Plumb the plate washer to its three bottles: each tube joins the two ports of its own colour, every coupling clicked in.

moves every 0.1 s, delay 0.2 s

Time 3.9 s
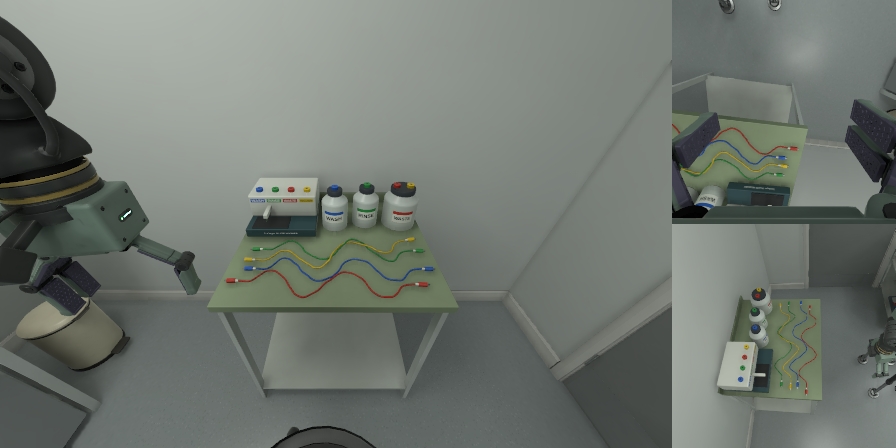C536 R434565295500600500401500486120e419547217 E493536

hold
B501498503
B502492511
B504485522
B506477532
B508471541
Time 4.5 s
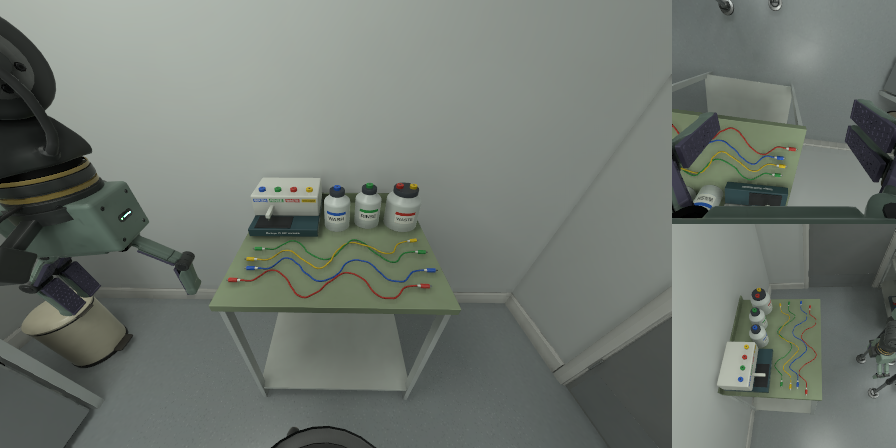C536 R434565295500600500401500486120e419547217 E493536

B509467547
B510464552
B511462555
B511462554
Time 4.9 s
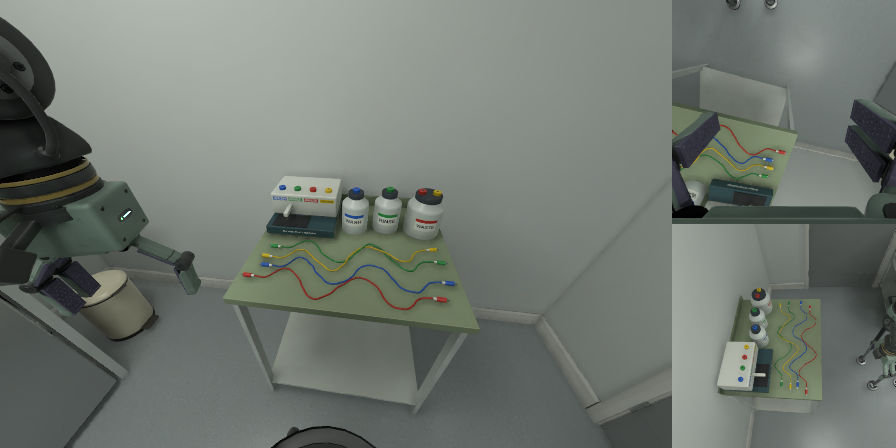C536 R434565295500600500401500486120e417547218 E493536

B511465550
B510468546
B508474539
B505480530
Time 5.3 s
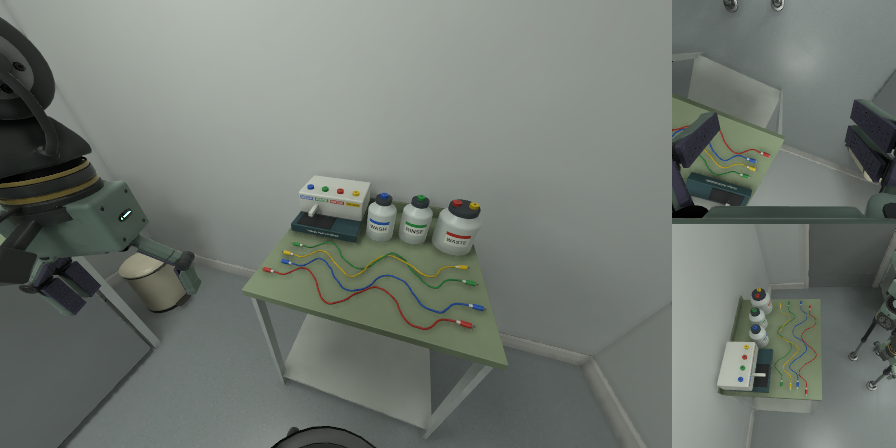C536 R434565295500600500401500487120e417547218 E493536

B503486520
B502493510
hold
hold
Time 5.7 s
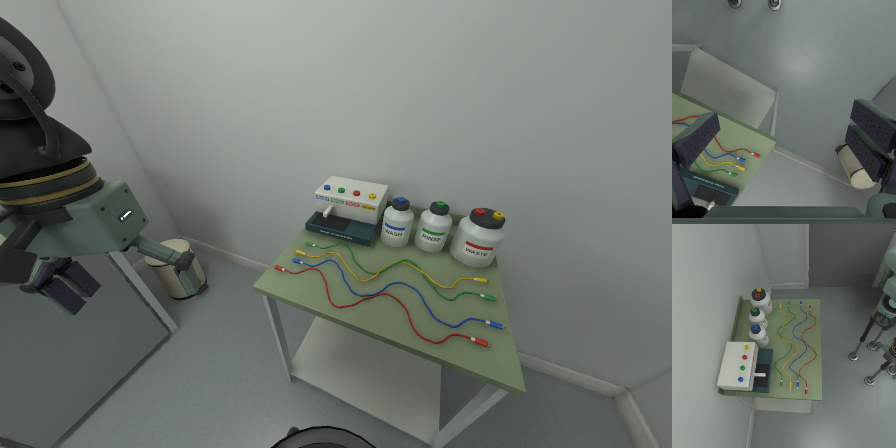C536 R434565295500600500401500487120e418547217 E493536

hold
hold
hold
hold
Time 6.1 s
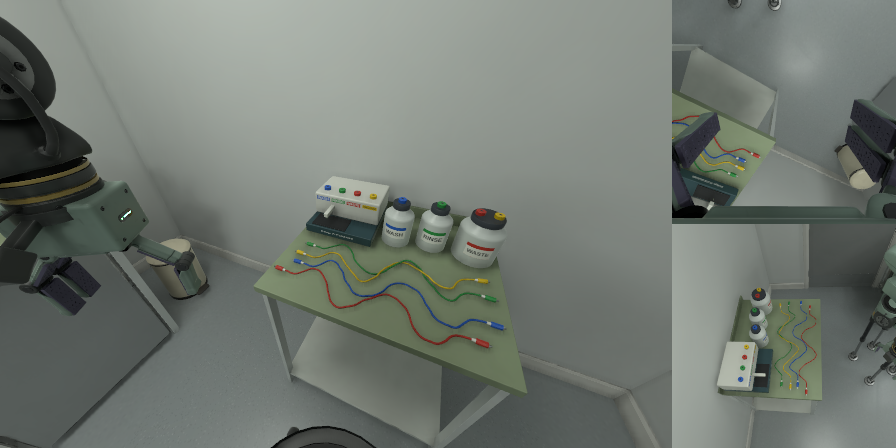C536 R434565295500600500401500487120e419547217 E493536

E496501
E476506
E448513
E424518
E419520
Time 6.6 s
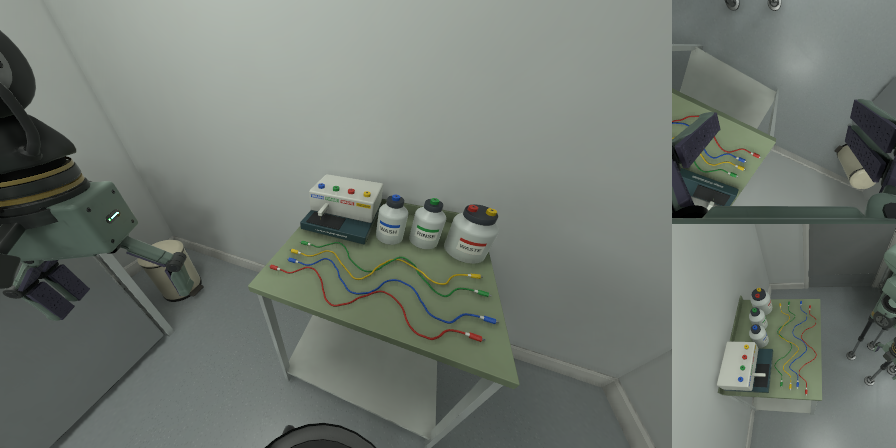C537 R429564289500600500402500478120e420546210 E488537

E437515
hold
hold
hold
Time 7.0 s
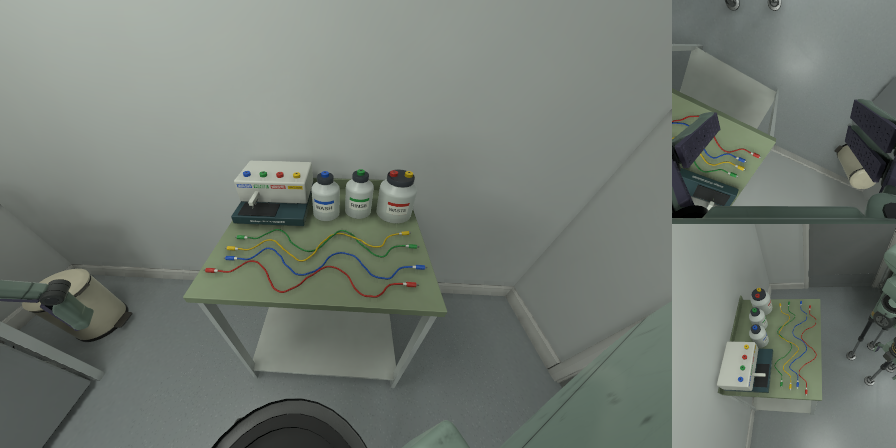C541 R414563267500600500413500450120e428545189 E471541

hold
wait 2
R500500500500501500460
R502501502500503500460
R506502506500506500460
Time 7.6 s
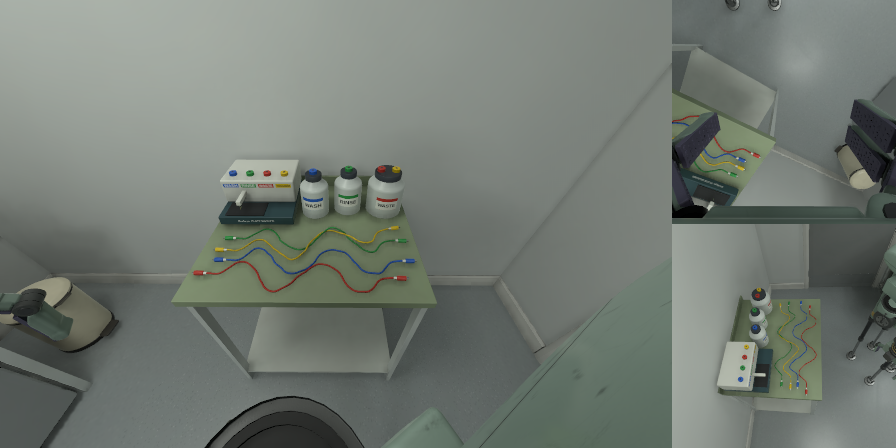C541 R413563266500600500413500450120e429545188 E470541

R515505515500511500460
R525508525500515500460e489498515
R534512534500518500460e486494523
R539514539500518500460e479497533
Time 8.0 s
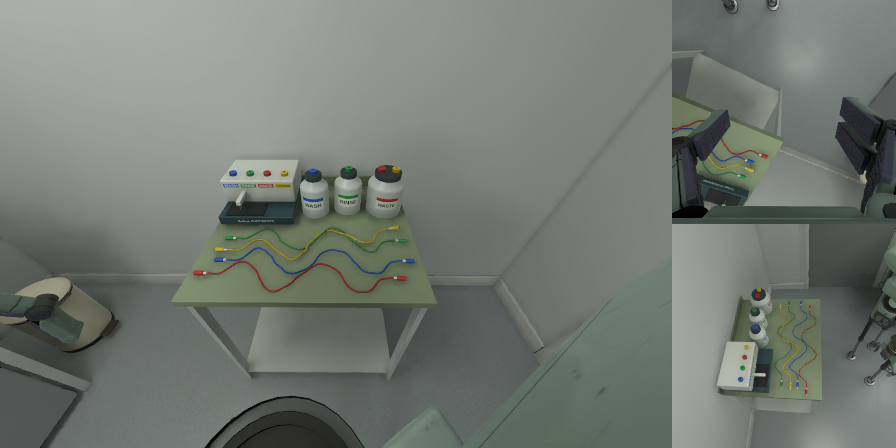C541 R420565272500600500407500464092e425545192 E470541

R541514541500517499460e476498540
R542515543500517499460e476497548
R542515543501516500462
R543515543501515500500
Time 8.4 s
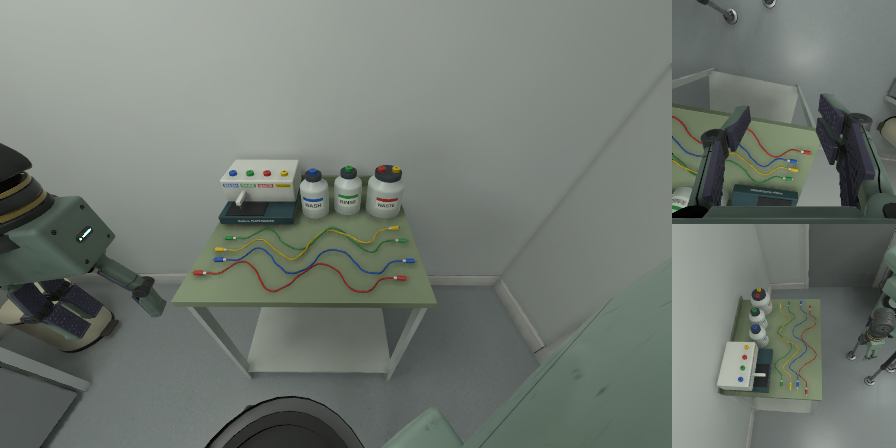C541 R437571290500600499400500490055e416543209 E470541

R542515542501515499500e489493556
R542515542501515499500e488501564
R543515543501515499500e491506571
R543516543501515500500e496510574
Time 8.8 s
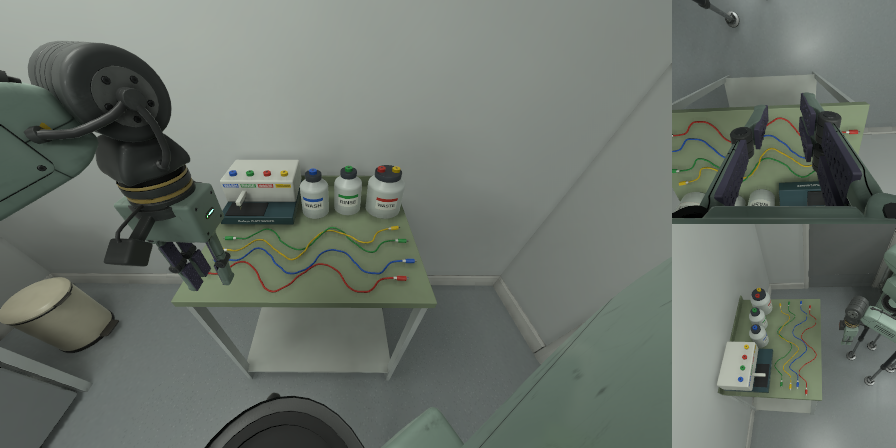C541 R456578309500600500401500514026e410540235 E470541

R542516543501514500500
R542516543501514499500
R542516542501514499500e514514567
R543516544501514500500e519517568
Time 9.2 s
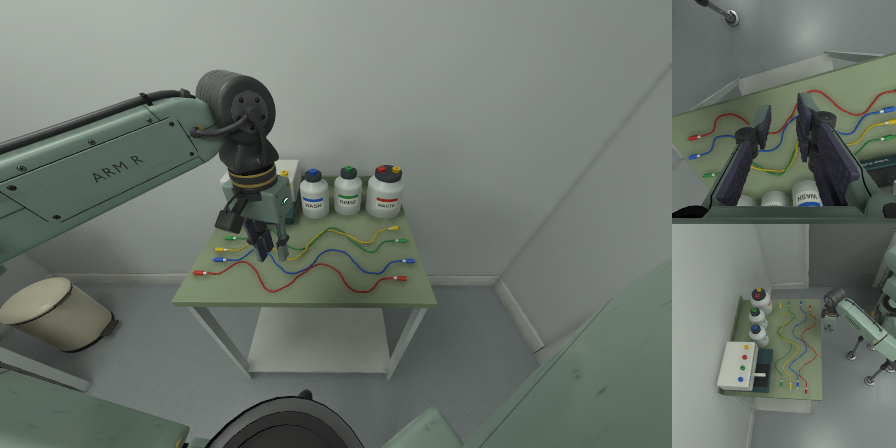C541 R472584325499600499406500533026e412542265 E470541

R542517544501514500500e526510559
R542517543501514500500e530507551
R542517543501514499500e534508549
R541517543501514499500e535510545
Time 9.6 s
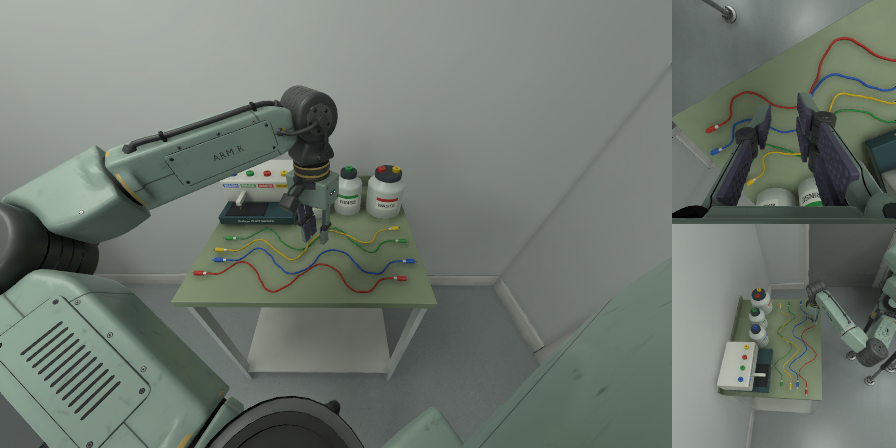C541 R491591344500600499415500553026e423547293 E470541

R541518543501514500500e538511542
R542519543501514500500e541513540
R541519543502514500500e542515536
R541520543502514499500e545516533
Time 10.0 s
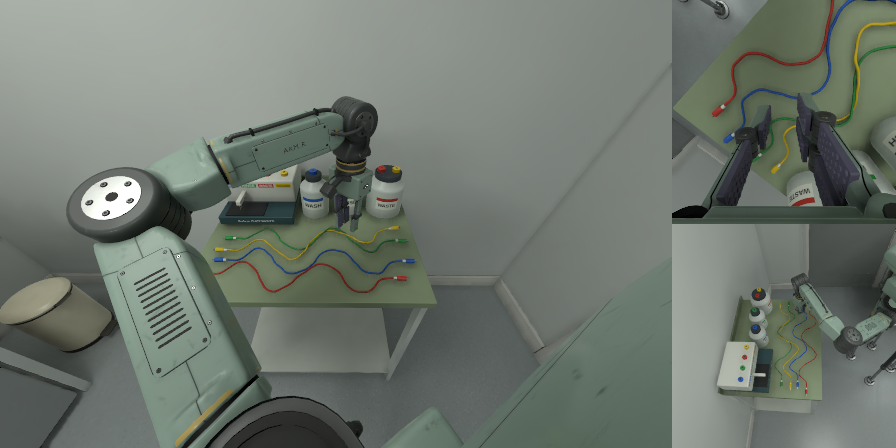C541 R512600365500600499430501572026e440552312 E470541

R540521543501515499500e547515528
R539522542501515500500e550515525
R539523541501515500500e553513521
R536524539502515500500e551514516
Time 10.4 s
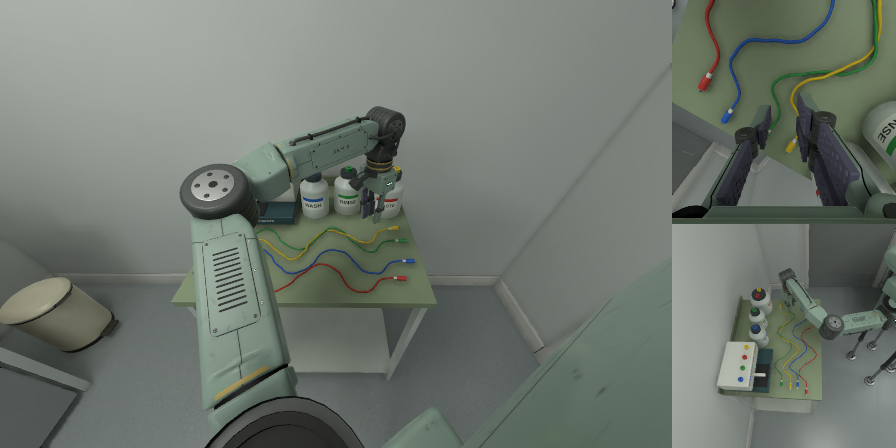C541 R528608381500600499446501584026e462559326 E470541

R530522533502514500500e546515512
R522521525501512500500
R512516516501507500500
R505513509
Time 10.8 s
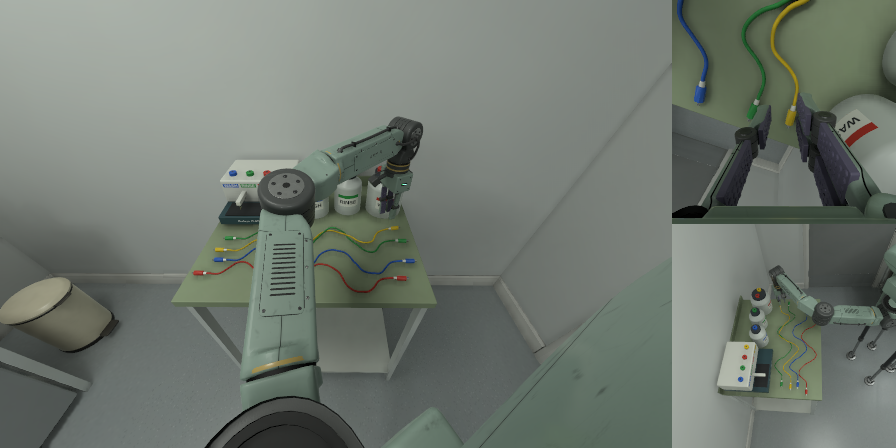C541 R543617396500600499466501594026e482565332 E470541

R501506504
R499502501501500500500
R499500501
hold
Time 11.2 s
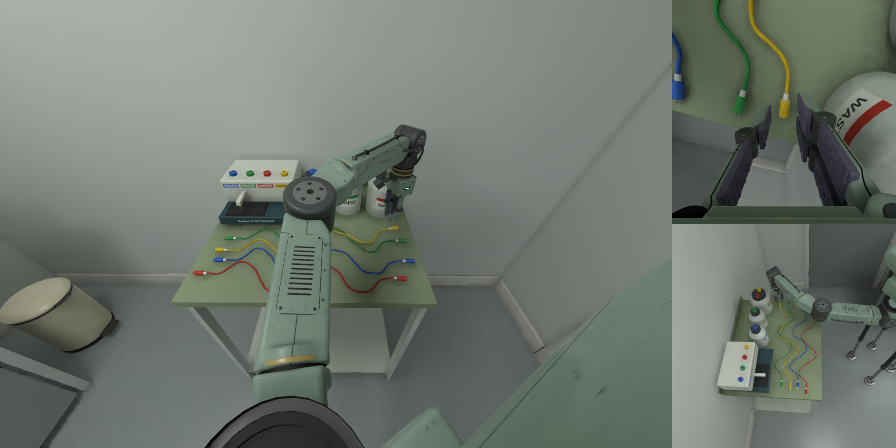C541 R545622399500600499470501595026e485567332 E470541

hold
R501506501500503500500
R503512501501506500500
R503520501501507499500
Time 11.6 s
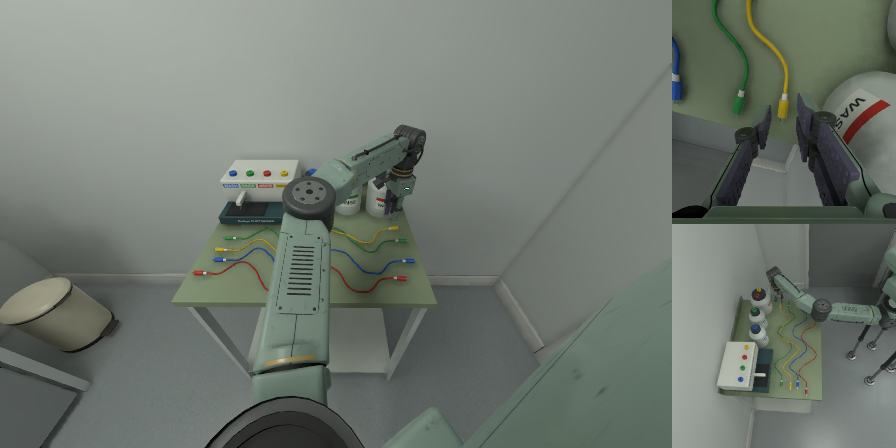C541 R545623399500600500472500596026e485568332 E470541

R502526501500507499500
R501528501e499512501
R501524500e500507501
R500518500e501507502
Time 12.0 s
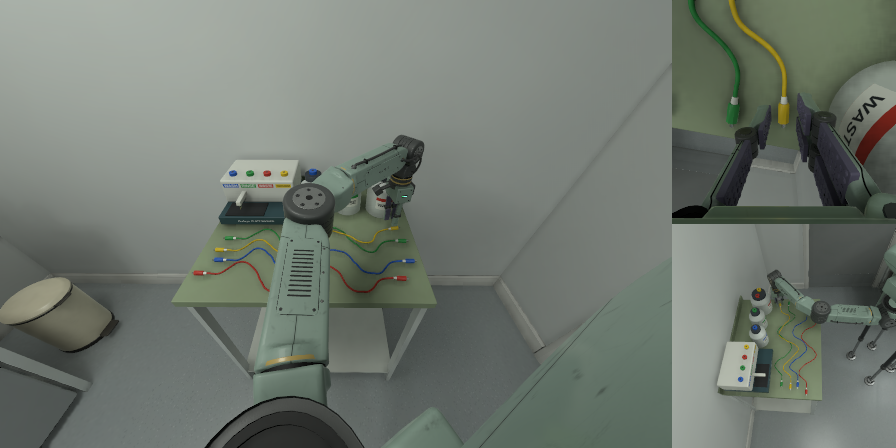C541 R546633400501600500480500598026e485573333 E470541

R500511500
R500505500
R500503500500500500490
R500503500500500500490
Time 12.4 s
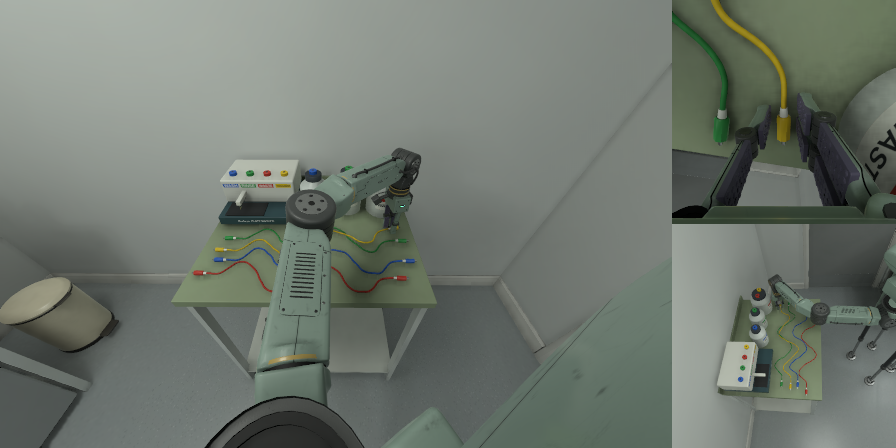C541 R546638400501600500480500598026e485575333 E470541

R500503500500500500490
R499503501500500500476
hold
hold
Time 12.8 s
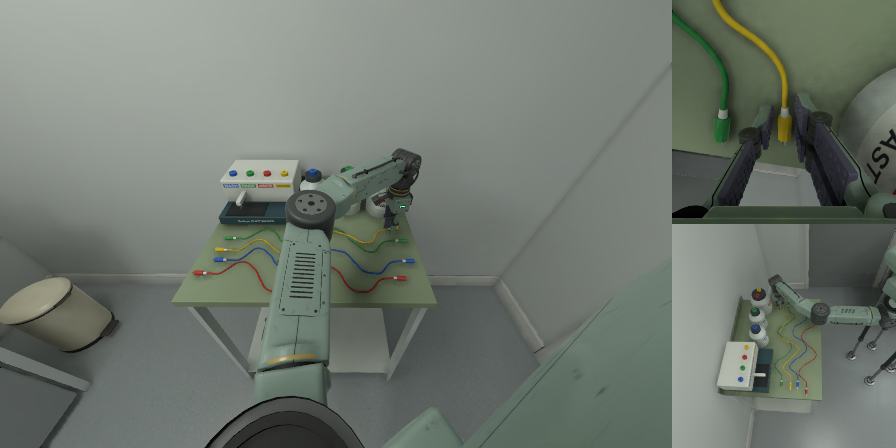C541 R547638400500600500480500598016e485575333 E470541

R500502500
hold
hold
hold
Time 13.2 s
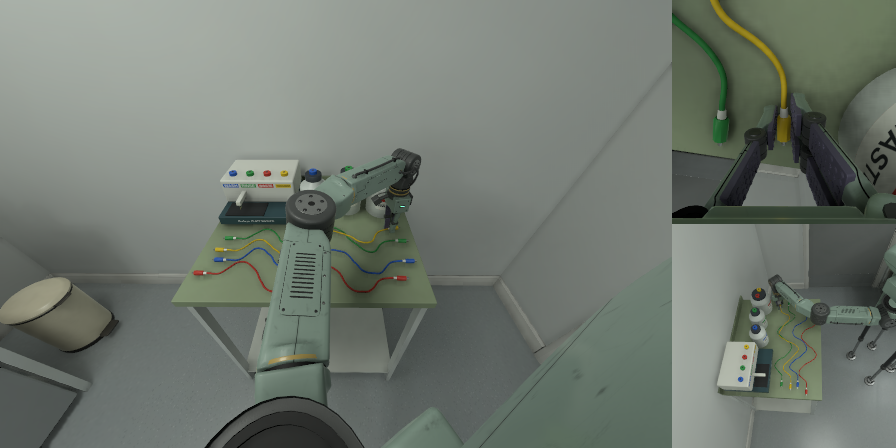C541 R546638400500600500480500598013e485575333 E470541

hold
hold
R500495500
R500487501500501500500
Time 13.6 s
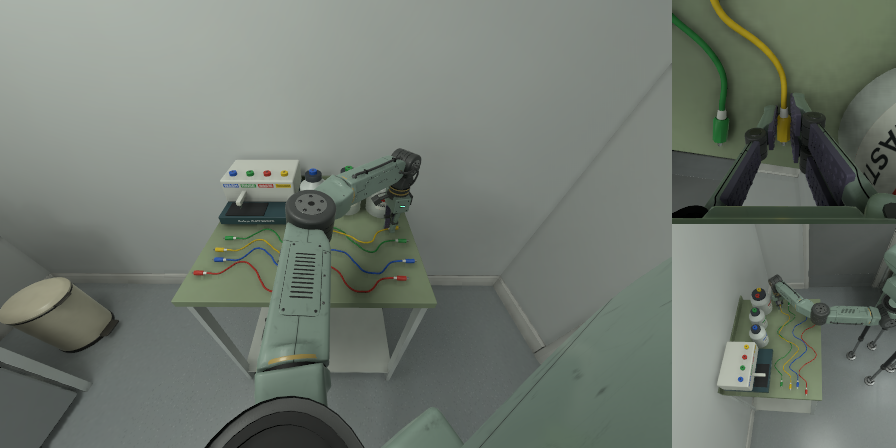C541 R546638400500600500480500598012e485575333 E470541

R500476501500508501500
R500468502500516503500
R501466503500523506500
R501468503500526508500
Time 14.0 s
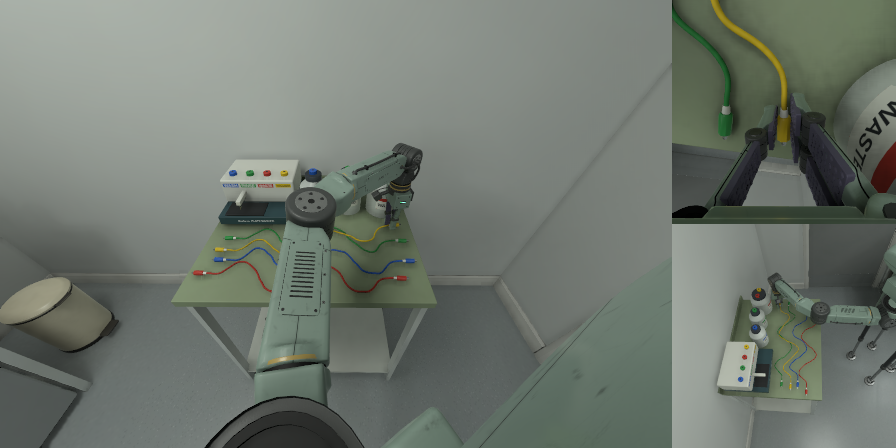C541 R546631400499600500489499599013e487571333 E470541

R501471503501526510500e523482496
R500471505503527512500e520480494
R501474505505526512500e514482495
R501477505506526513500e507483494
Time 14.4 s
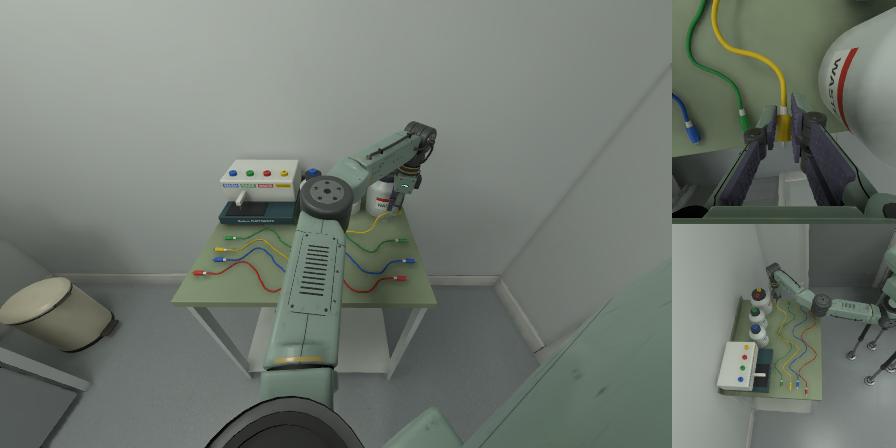C541 R547615402485599506533500594013e496564331 E470541

R501478505508525513500
R501477505510525513500
R501478506512524513500
R502480506514522513500
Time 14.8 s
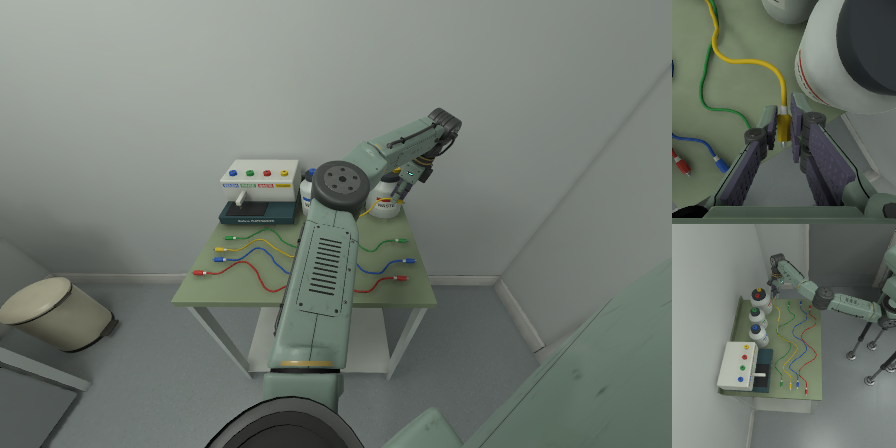C541 R547605404472592526566500575013e496556329 E470541

R502481507516521512500e482490498
R502481507517521511500e476500501
R502482508519520510500e473505502
R503482508521519509500e473505501
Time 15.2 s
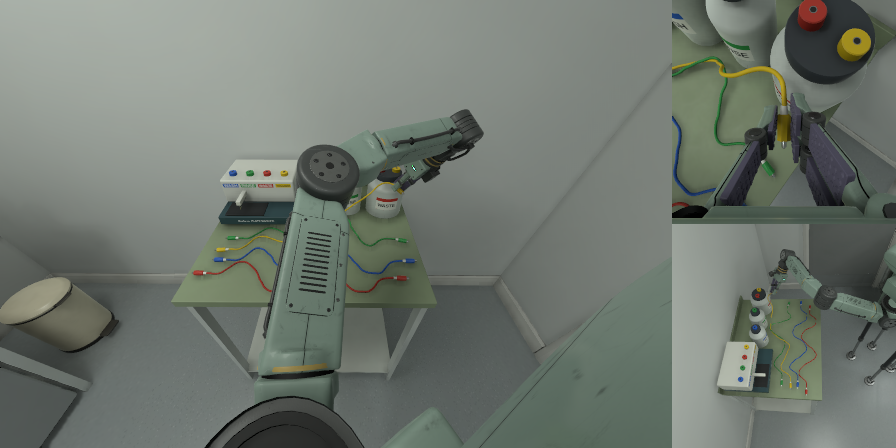C541 R548596407469577556587500549013e488552328 E470541

R504482509523518508500e472509501
R503482511524516506500e474506499
R503483513525514505500
R503484514526513505500e479507499
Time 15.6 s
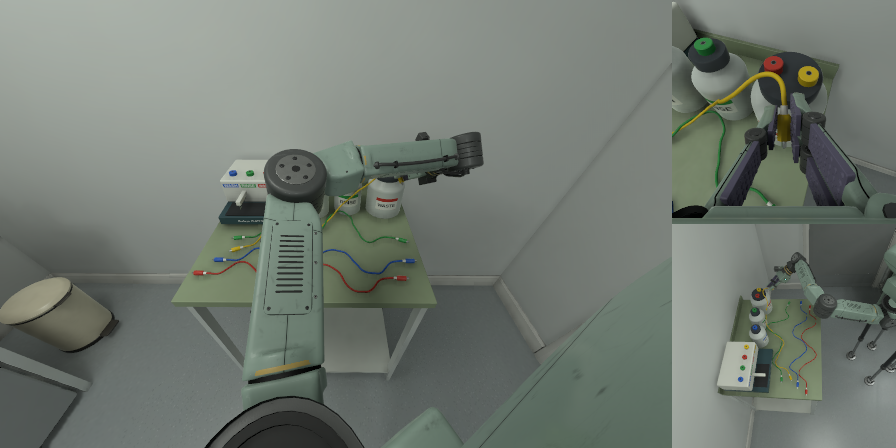C541 R549589410478554581596499526013e477554328 E470541

R503486517527512504500e483519503
R503489522526509502500
R502493526519506501500
R502496527513503501500
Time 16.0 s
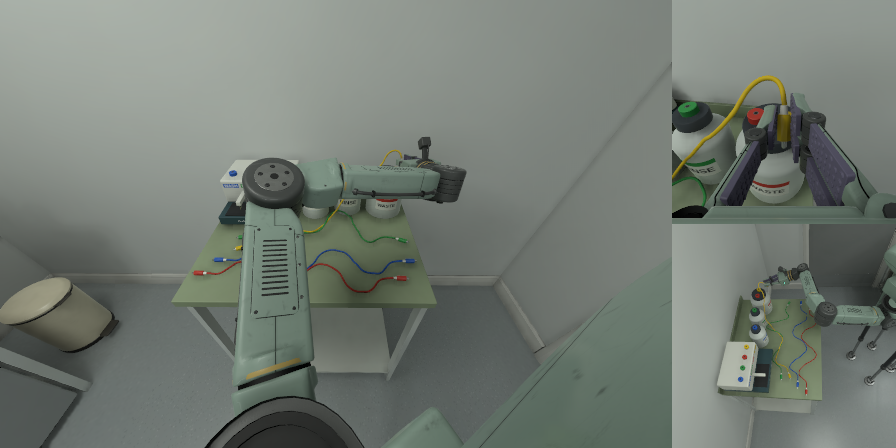C541 R550582417493517598600499508013e470560328 E470541

R500499522507501500500
R499501515
R499501507
hold
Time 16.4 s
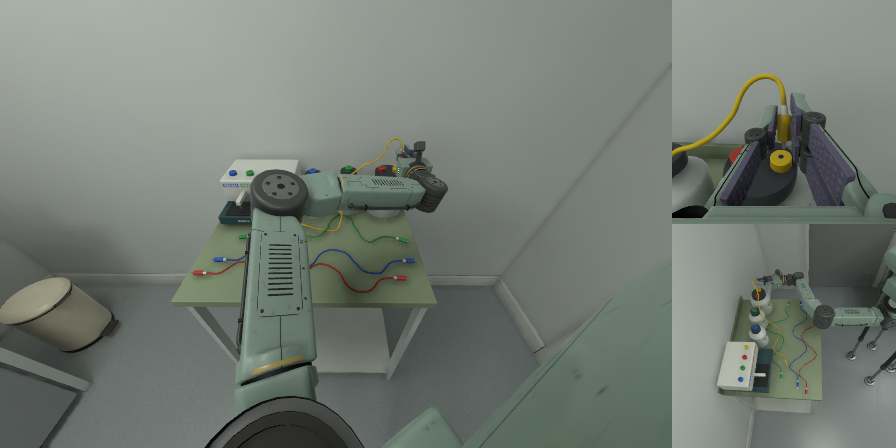C541 R551581427497500600600499503013e472564330 E470541

hold
R500499494
R500498486499500500500
R499498477493499500500
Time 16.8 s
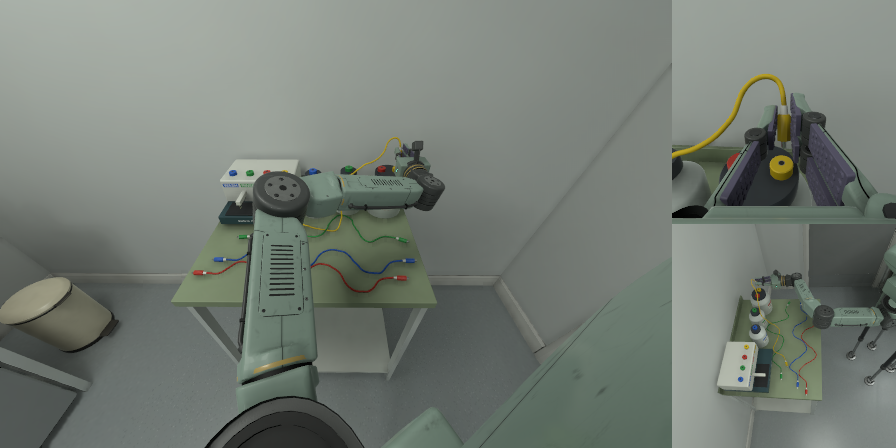C541 R551581428497500600600499503013e472564330 E470541

R498501472486497500500
R498505474479493499500
R498508480475490498500e511488499
R498511483472488496500e517491501
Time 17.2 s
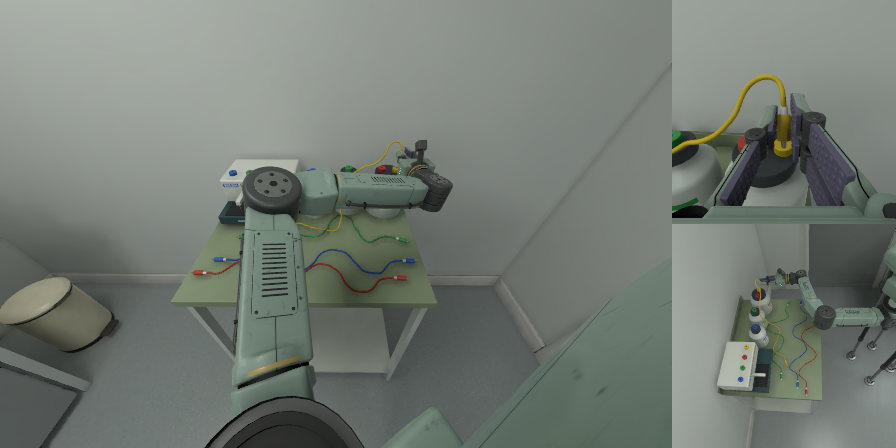C541 R550581418494514599600499506013e470559328 E470541

R496512486473486495500e522497503
R497513488475485494500e526502504
R497514490476483493500e530505505
R498514491477482492500e530507504
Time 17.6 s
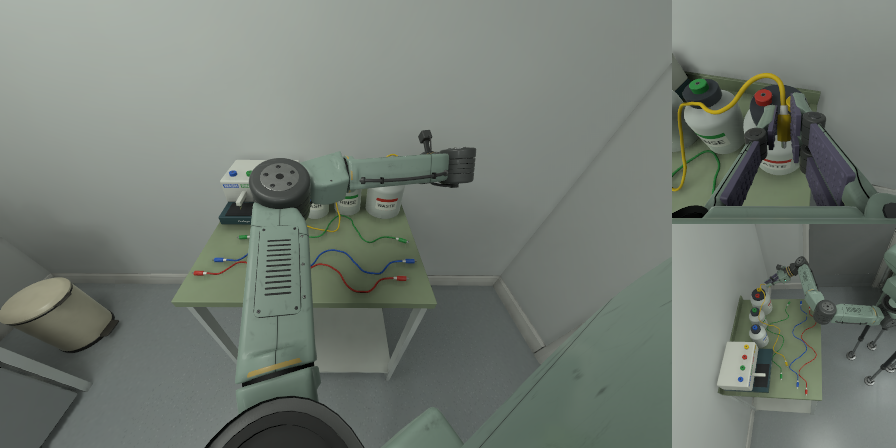C541 R549586411479552583597499525013e479558329 E470541

R498515491479481491500e529508503
R497516492481480490500
R497517493483478489500
R498518494486478488500
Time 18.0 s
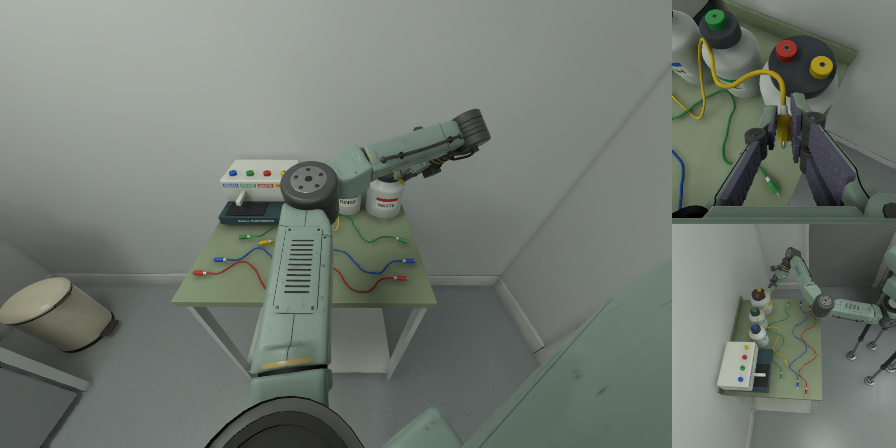C541 R548592407469579552586500552013e491561331 E470541

R498518495487477487500
R498519495489476487500
R499521495491475487500
R499522495493475487500
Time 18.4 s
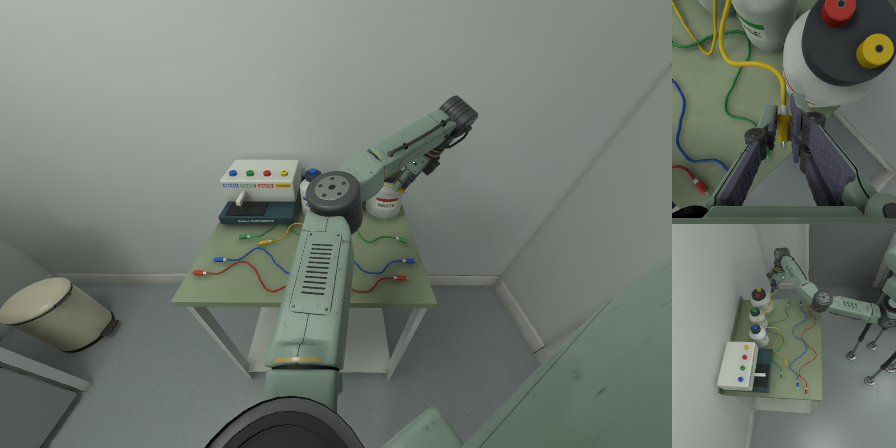C541 R547600404473594522562500578012e500566331 E470541

R499523495494474487500e491513503
R499525496496473488500
R499527496497473490500
R499530496499473491500
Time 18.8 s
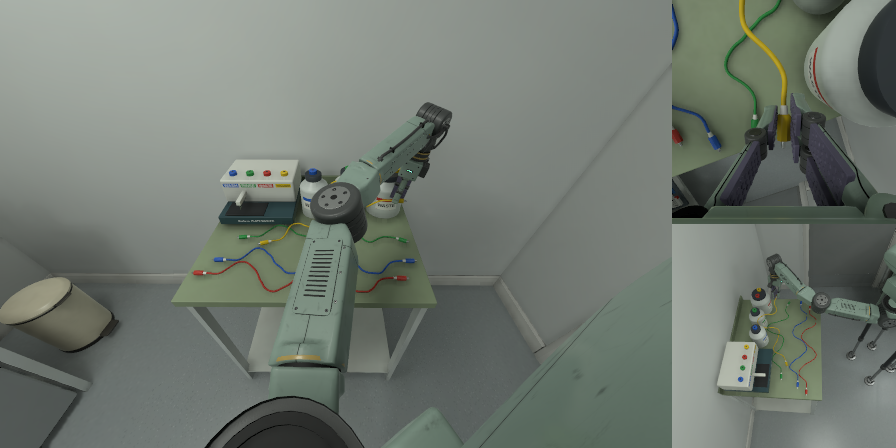C541 R547611402487599504527500596012e497573333 E470541

R499532497500475493500
R499534497500480495500
R500532498500487497500
R500523499500494499500
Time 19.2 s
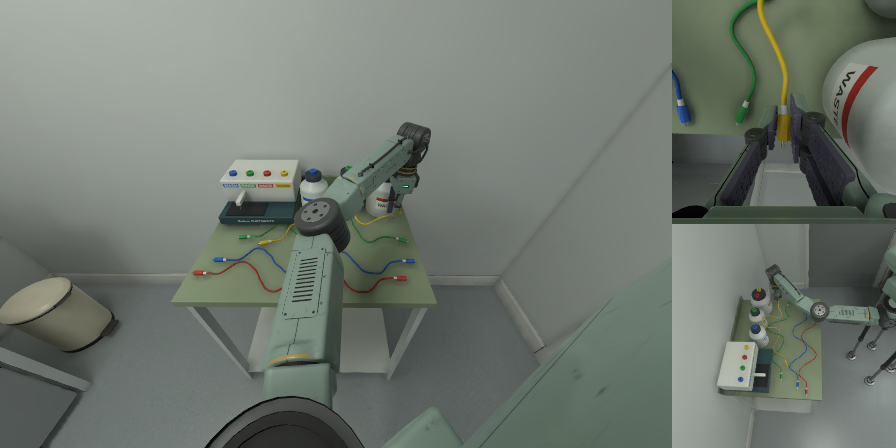C541 R546624400499600500488500599012e488585334 E470541

R500516499e497505500
R500510500
R499508500
R500507500
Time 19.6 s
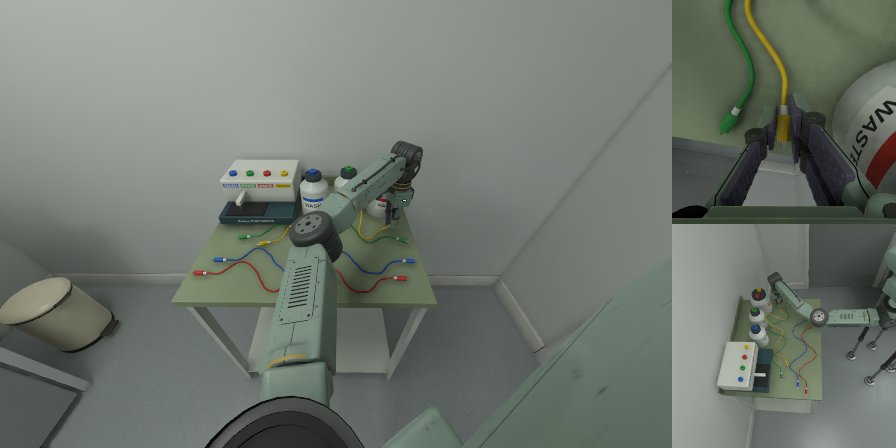C541 R546634400500600500480500598012e486589334 E470541

R500506500
R500504500
R500502500500500500513
hold
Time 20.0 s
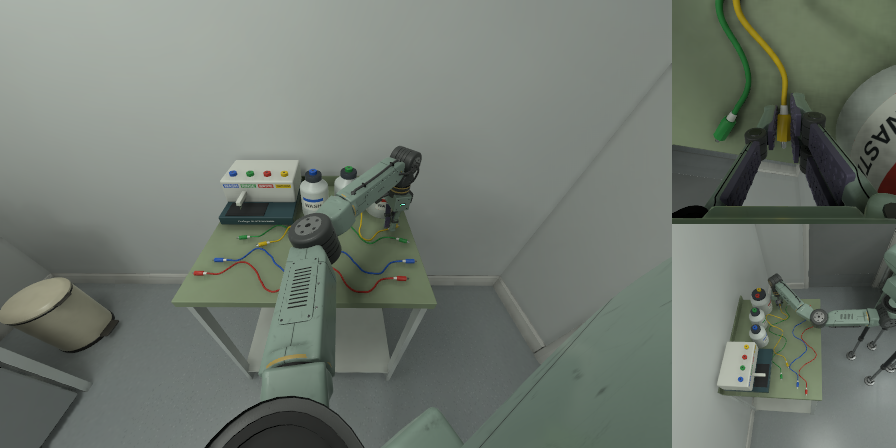C541 R546637400500600500480500598012e486590333 E470541

hold
hold
R500498500
R500493500
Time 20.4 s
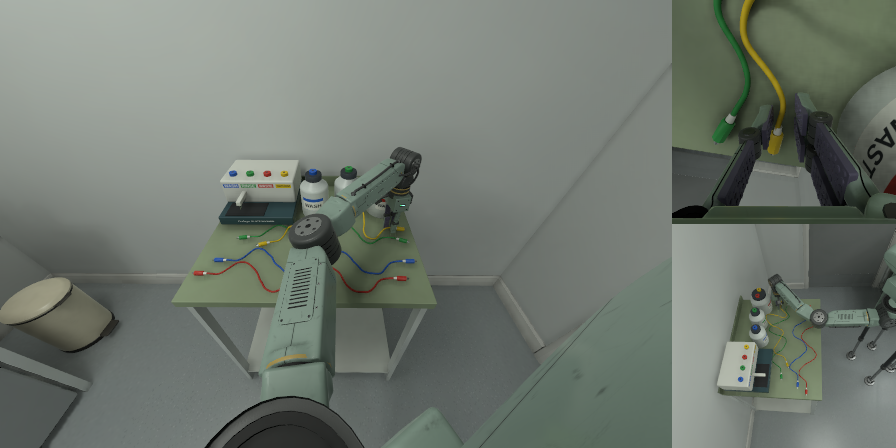C541 R546637400500600500480500598026e486590333 E470541

R500487500
R500480500
R500477500
R500481500
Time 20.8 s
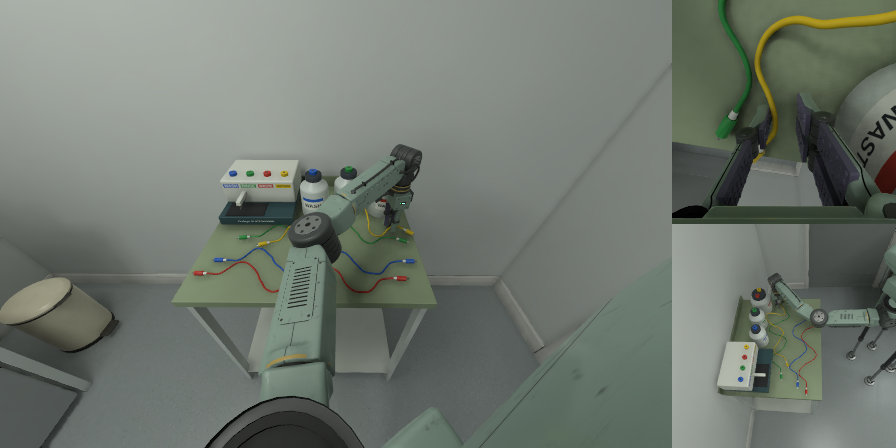C541 R546633400500600500480500598026e487588334 E470541

R500487500
hold
hold
R500500500
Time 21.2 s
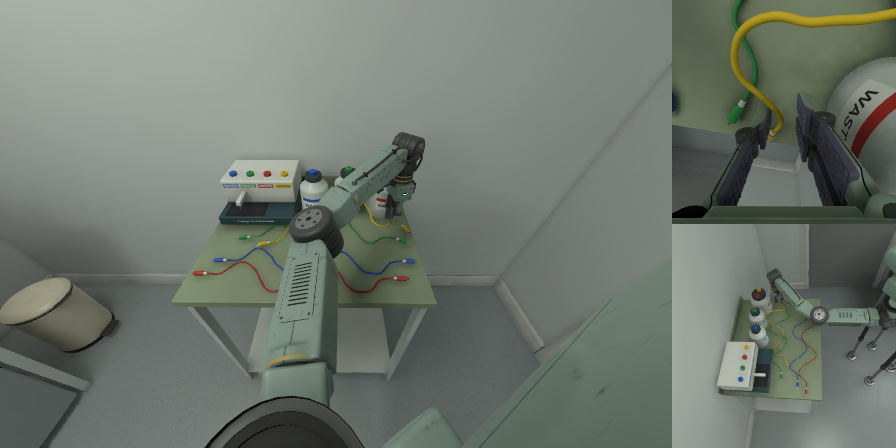C541 R546626400500600500480500598026e487585334 E470541

hold
hold
hold
hold
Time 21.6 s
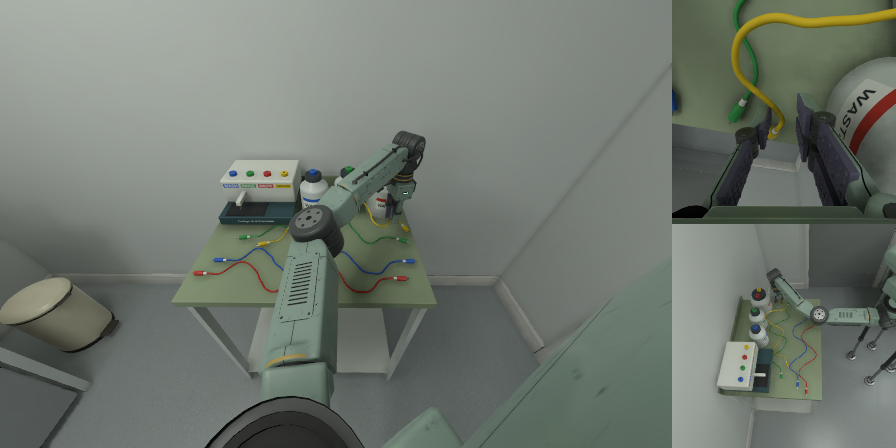C541 R546626400500600500480500598026e487585334 E470541

hold
hold
hold
hold
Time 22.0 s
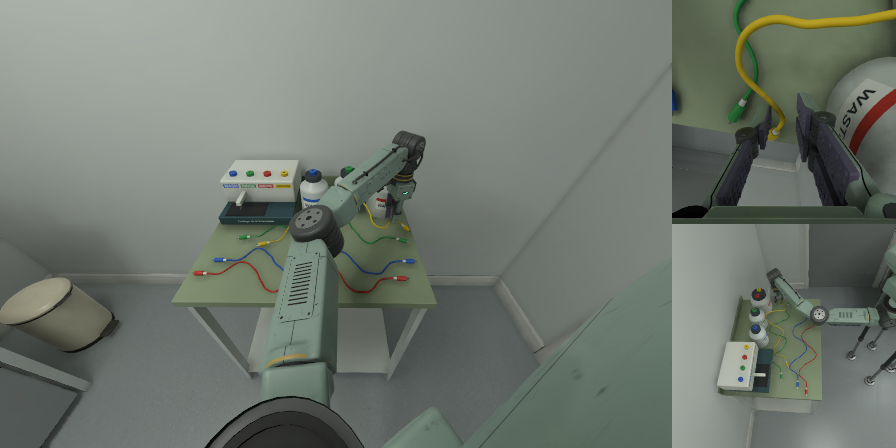C541 R546626400500600500480500598026e487585334 E470541

hold
hold
hold
hold
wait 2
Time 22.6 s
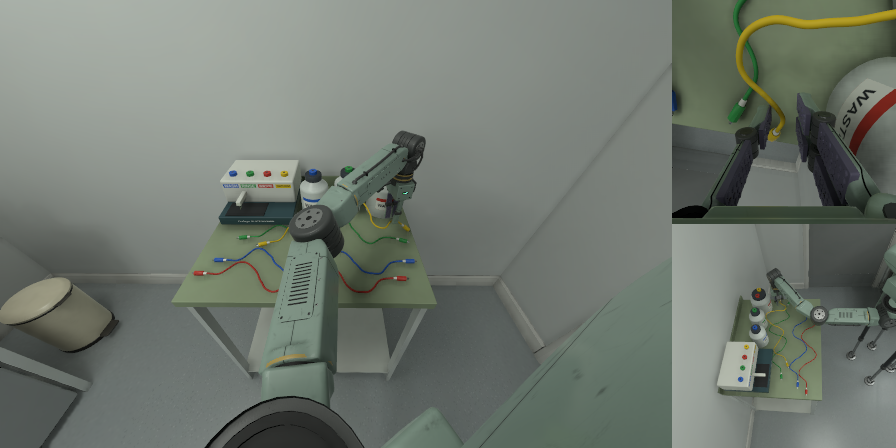C541 R546626400500600500480500598026e487585334 E470541

hold
hold
hold
hold
